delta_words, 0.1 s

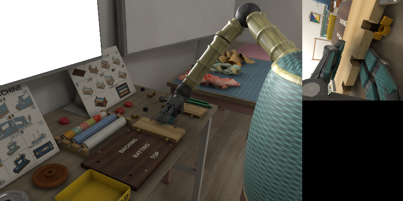R 82 615 1114, -46 34 -82, 16 94 30, 40. Base. Camera 1394, 2 41 91, 100 -4 0

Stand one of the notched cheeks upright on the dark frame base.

R right 0 close 16 B500500500
